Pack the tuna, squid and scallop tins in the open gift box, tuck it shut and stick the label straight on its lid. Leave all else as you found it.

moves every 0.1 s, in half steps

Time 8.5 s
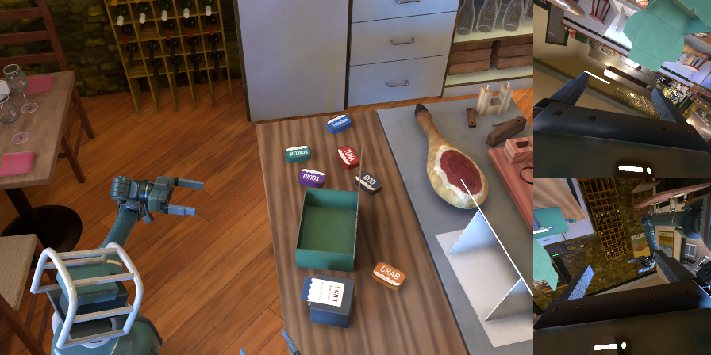C546 R472843430460507592408503460110e449895357 L430792511599513489508520598109e363847557

hold
R500498500 L500498500
R500490500e500490500 L500490500e500490500
R500480500e500480500 L500480500e500480500
R500472500e498470500 L500470500e498472500
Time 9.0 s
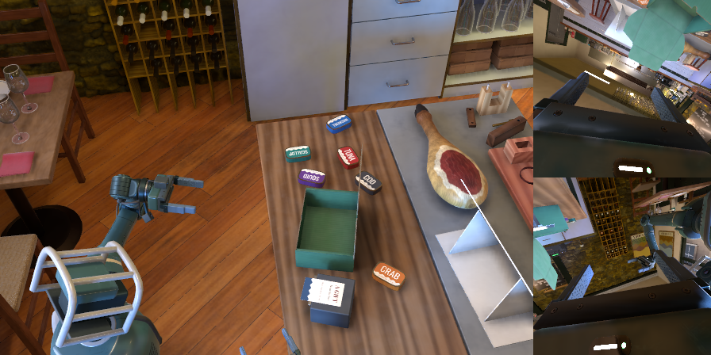C546 R472840430460507592408503460110e449892357 L431789511599513489508520598109e363845557

R500464500e498462500 L500464500e498464500
R500456500e500456500 L500456500e500456500
R500448500e504452500 L500448500e504450500
R500444500e508450501 L500444500e506446500
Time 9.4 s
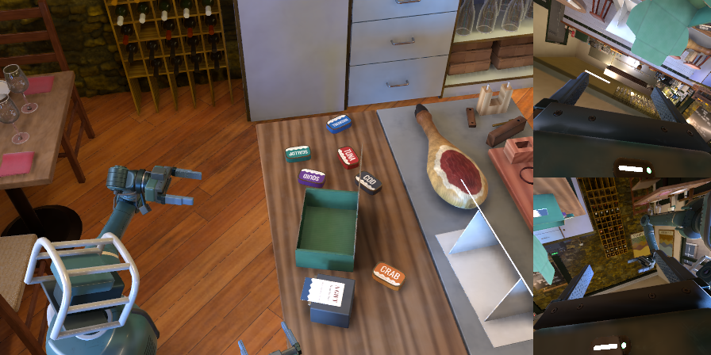C546 R472830430460507592408503460110e449883357 L431780511599513489508520598109e364835557

R500454500e502456500 L500454500e502454500
R500458500e500458500 L500458500e500458500
R500458500e500458500 L500458500e500458500
R500460500e500460500 L500460500e500460500
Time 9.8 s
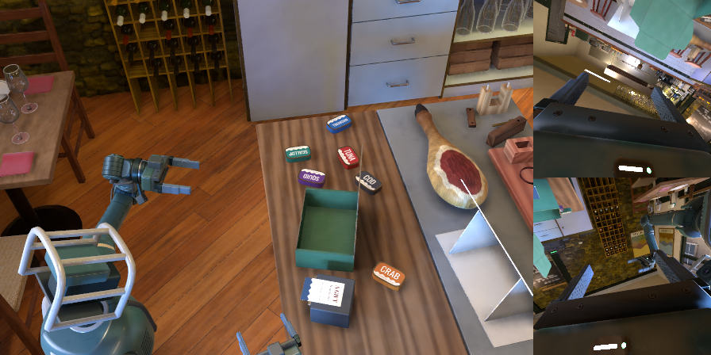C546 R472822430460507592408503460110e450873357 L430771512599513489508520598109e364825557

R500464500e498462500 L500464500e500464500
R500460500e500460500 L500460500e500460500
R500460500e500460500 L500460500e500460500
R500458500e502460500 L500460500e500458500
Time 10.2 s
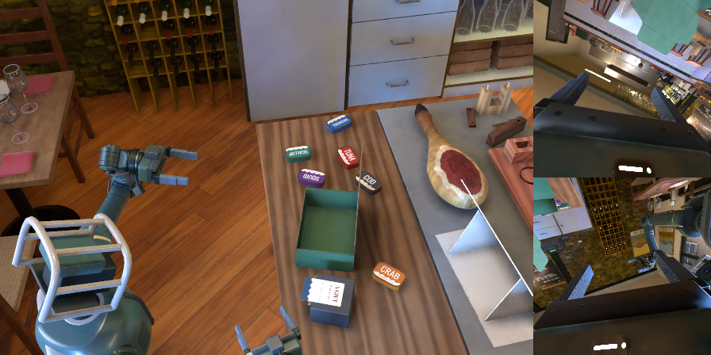C546 R472813430460507592408503460110e450865357 L431762512599513489508520598109e364817557

R500464500e498462500 L500464500e498462500
R500462500e498460500 L500462500e498462500
R500458500e500458500 L500458500e500458500
R500456500e502458500 L500456500e502458500
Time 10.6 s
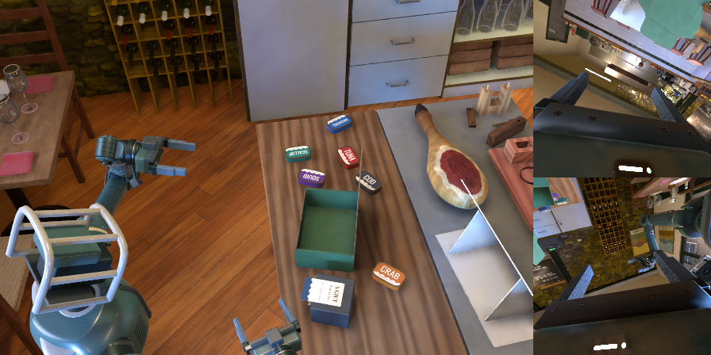C546 R472803430460507592408503460110e450856357 L430752512599513489508520598109e364808557

R500458500e502460500 L500458500e502458500
R500464500e500462500 L500464500e500462500
R500464500e498462500 L500464500e498464500
R500462500e498460500 L500462500e498462500
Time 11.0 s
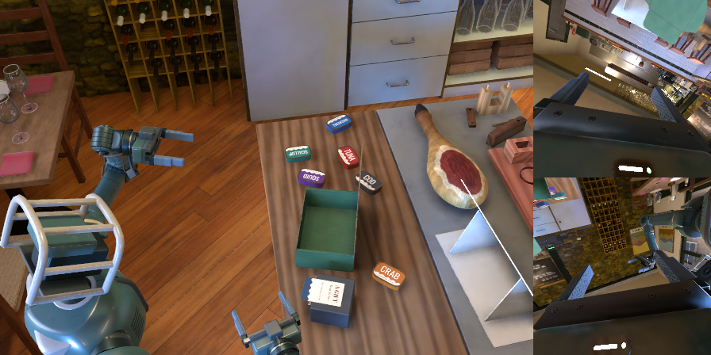C546 R472794430460507592408503460110e450847357 L431744512599513489508520598109e364800557

R500458500e500458500 L500458500e500458500
R500460500e500460500 L500460500e500458500
R500462500e500462500 L500462500e500462500
R500464500e498462500 L500464500e498464500
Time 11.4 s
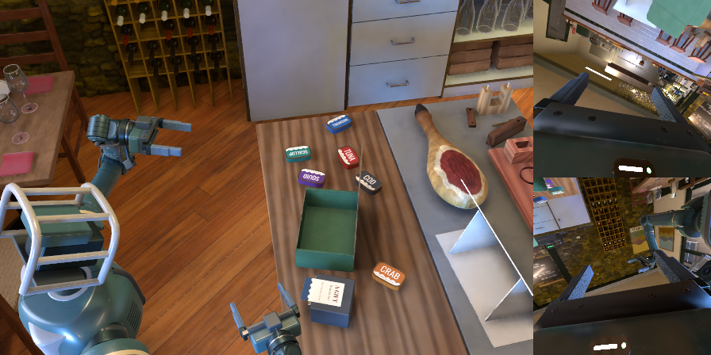C546 R472786430460507592408503460110e450839357 L431735511599513489508520598109e364791557

R500470500e494464500 L500470500e496468500
R500478500e494474500 L500478500e494478500
Re498486500 L500488500
L500496500
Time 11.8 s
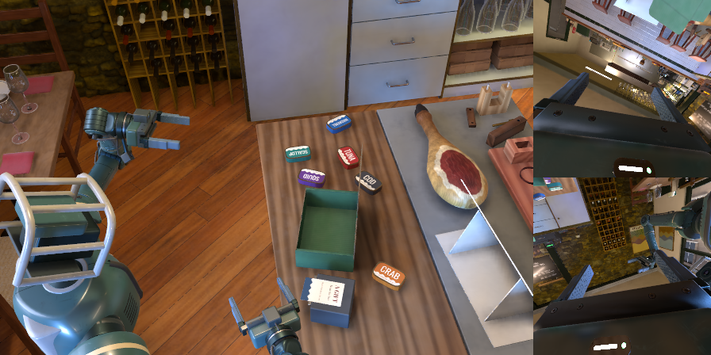C546 R472781430460507592408503460110e449833357 L430730511599513489508520598109e363786557

R502498500
hold
hold
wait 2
B501503498
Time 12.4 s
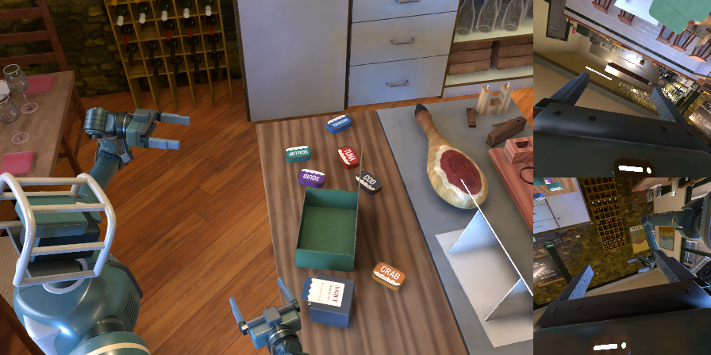C546 R472781430460507592408503460110e449833357 L431730511599513489508520598109e363786557

B502506495
B504509493
B505512491
R500500500 B506516489
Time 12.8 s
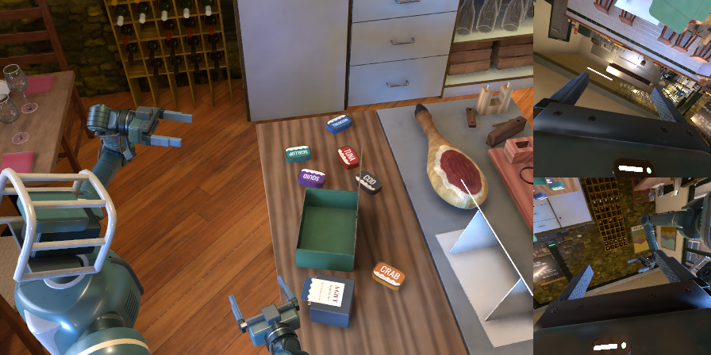C546 R472781432462507592408503462110e447833359 L432730514598513487510520597109e366786561

B507518486
B509521484
B510523482
B511526481
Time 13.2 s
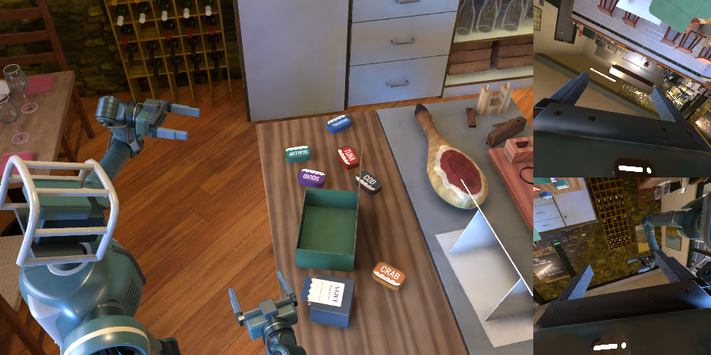C546 R472781436467507594406503466110e444833365 L436730520598513483514520597109e372786570

B511528479
B512530477
B513532475
B514533475
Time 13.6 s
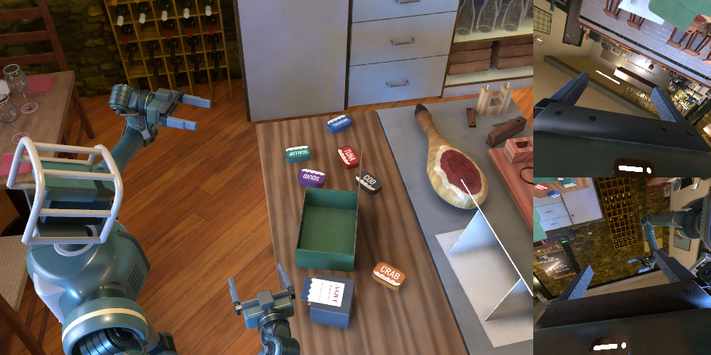C546 R472781442473507596404503473110e439833373 L442730529596513476521520596109e381786583

B515535474
B515536472
B516537471
B516538471
